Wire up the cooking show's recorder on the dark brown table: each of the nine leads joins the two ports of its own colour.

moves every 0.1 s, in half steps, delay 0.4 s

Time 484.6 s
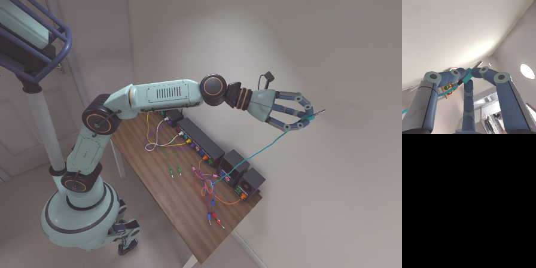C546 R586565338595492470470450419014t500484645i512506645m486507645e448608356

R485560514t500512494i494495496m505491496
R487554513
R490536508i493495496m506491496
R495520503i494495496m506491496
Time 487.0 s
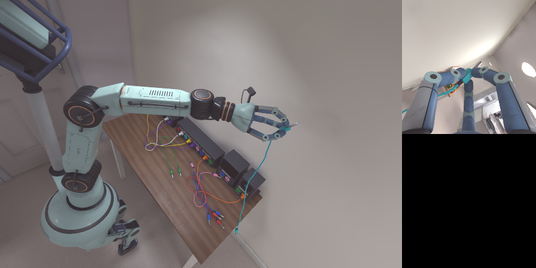C546 R580582343595491470470450419014t500484645i512506645m486507645e436604357

hold
hold
hold
hold
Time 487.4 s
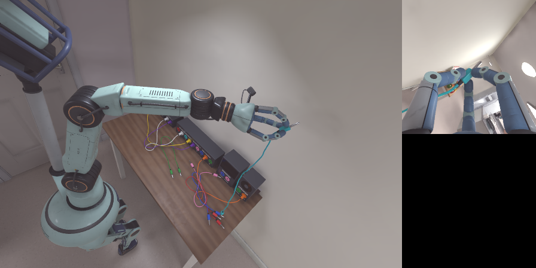C546 R580582343595491470470450419014t500484645i512506645m486507645e436604357

hold
hold
hold
hold
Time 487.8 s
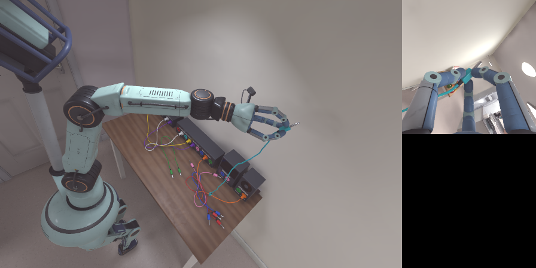C546 R580582343595491470470450419014t500484645i512506645m486507645e436604357

hold
hold
hold
hold
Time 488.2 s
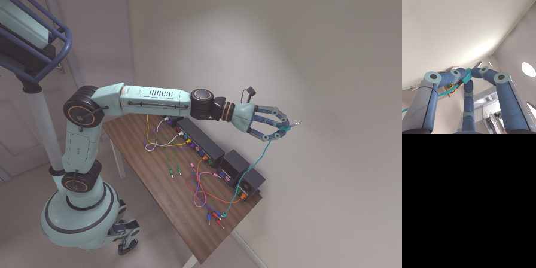C546 R580582343595491470470450419014t500484645i512506645m486507645e436604357

hold
hold
hold
hold
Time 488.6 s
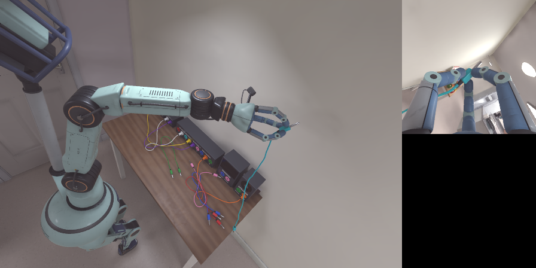C546 R580582343595491470470450419014t500484645i512506645m486507645e436604357

hold
hold
hold
hold
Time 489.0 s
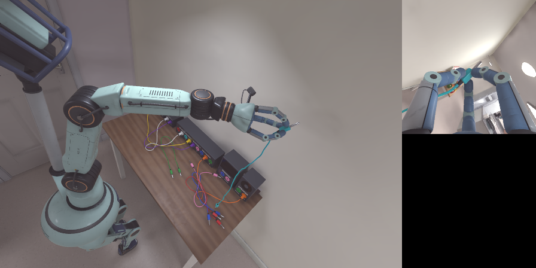C546 R580582343595491470470450419014t500484645i512506645m486507645e436604357

hold
hold
hold
hold
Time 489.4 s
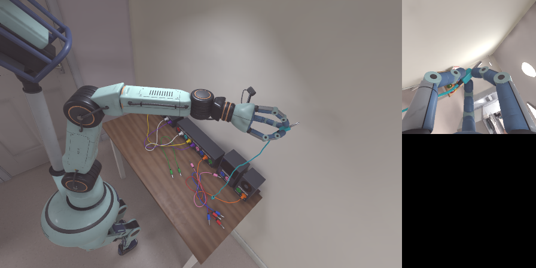C546 R580582343595491470470450419014t500484645i512506645m486507645e436604357

hold
hold
hold
hold
